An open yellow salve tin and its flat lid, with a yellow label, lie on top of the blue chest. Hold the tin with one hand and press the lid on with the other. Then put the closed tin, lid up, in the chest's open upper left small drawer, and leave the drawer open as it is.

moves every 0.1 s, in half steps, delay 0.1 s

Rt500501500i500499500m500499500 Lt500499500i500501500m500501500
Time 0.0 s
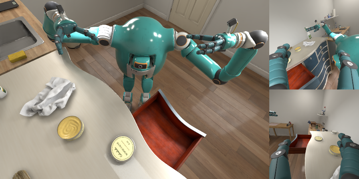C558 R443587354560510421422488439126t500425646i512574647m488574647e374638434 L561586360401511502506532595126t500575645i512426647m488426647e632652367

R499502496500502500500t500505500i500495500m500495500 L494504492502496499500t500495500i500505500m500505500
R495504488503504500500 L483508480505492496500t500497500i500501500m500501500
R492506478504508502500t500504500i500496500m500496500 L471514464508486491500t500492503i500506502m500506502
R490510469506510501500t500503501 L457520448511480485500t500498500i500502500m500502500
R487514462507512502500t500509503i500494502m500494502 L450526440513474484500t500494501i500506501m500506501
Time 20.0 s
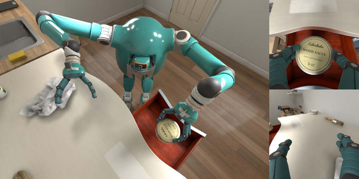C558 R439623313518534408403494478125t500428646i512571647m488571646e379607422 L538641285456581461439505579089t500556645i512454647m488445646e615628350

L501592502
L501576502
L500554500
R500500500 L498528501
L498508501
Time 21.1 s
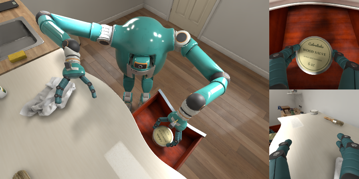C558 R439623313518534408403494478125t500428646i512571647m488571646e379607422 L538665285456581461439505579089t500556645i512454647m488445646e618640353

L500510500
L500510500
L500510500
L500510500
L500498500
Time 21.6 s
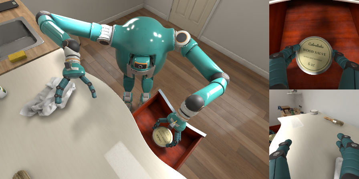C558 R439623313518534408403494478125t500428646i512571647m488571646e379607422 L538668285456581461439505579089t500556645i512454647m488445646e619642353

hold
hold
hold
hold
hold
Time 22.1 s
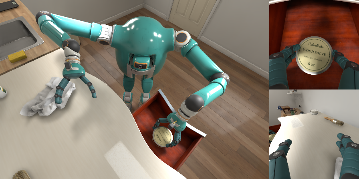C558 R439623313518534408403494478125t500428646i512571647m488571646e379607422 L538668285456581461439505579089t500556645i512454647m488445646e618641353

L500500500t500481500i500515499m500515501
Lt500495500i500504500m500503500
Lt500501500i500499500m500499500
Lt500502500i500497500m500498500
Lt500503500i500496500m500497500
Lt500504500i500492500m500495500
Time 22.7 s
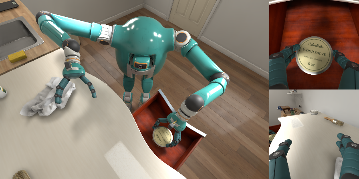C558 R439623313518534408403494478125t500428646i512571647m488571646e379607422 L538668285456581461439505579093t500558645i512454647m488443646e618641353

Lt500506500i500483499m500492500
Lt500503500i500483499m500496500
Li500491499m500501500
Lt500499500i500499500
L500494500t500503500i500498500m500498500
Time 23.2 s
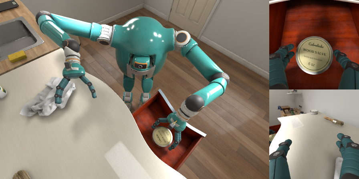C558 R439623313518534408403494478125t500428646i512571647m488571646e379607422 L538668285456581461439505579109t500563645i512437646m488437646e619641353

L501476502i500498500
L503452503t500504500i500497500m500495500
L505426506t500508501i500493501m500493501
L509408508i500493501m500493501
L510400510i500493500m500493500
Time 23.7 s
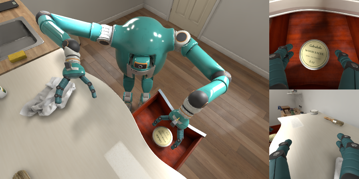C558 R439623313518534408403494478125t500428646i512571647m488571646e379607422 L538658285456581461439505579119t500568645i512433646m488433646e618636352

L512400511t500503500
L515402511
L513412513
L510432510
L507456505
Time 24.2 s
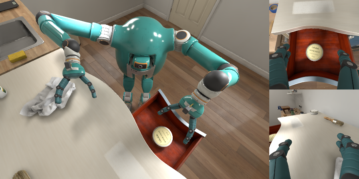C558 R439623313518534408403494478125t500428646i512571647m488571646e379607422 L542631289456581461439505579126t500575646i512426646m488426646e617622352

L504480502
L500494500
hold
hold
hold
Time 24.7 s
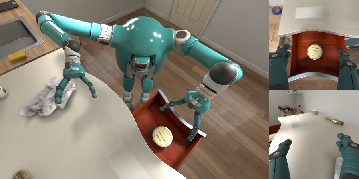C558 R439623313518534408403494478125t500428646i512571647m488571646e379607422 L543625289456581461439505579126t500575646i512426646m488426646e616619351

hold
hold
hold
hold
hold
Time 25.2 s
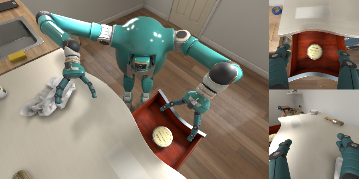C558 R439623313518534408403494478125t500428646i512571647m488571646e379607422 L543625289456581461439505579126t500575646i512426646m488426646e616619351

done
